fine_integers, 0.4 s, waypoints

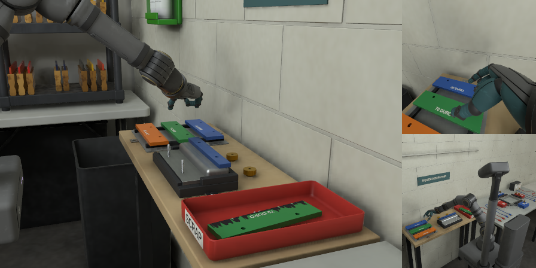R 592 215 106, 2 72 -70, 100 -3 0, 42, tips 13 2 105, 12 76 105, 5 37 62. Base. Camera 245 -834 342, 34 90 -27, 94 -35 0
59225,21490,10569,-17761,-17328,-7508,4157,1283,226,10454,1235,7603,10536,533,3683,6216,0,0,0

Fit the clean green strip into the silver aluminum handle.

59510,27503,7115,-17743,-17323,-7554,4173,1279,237,10456,1242,7535,10530,535,3714,6131,-12,10,1
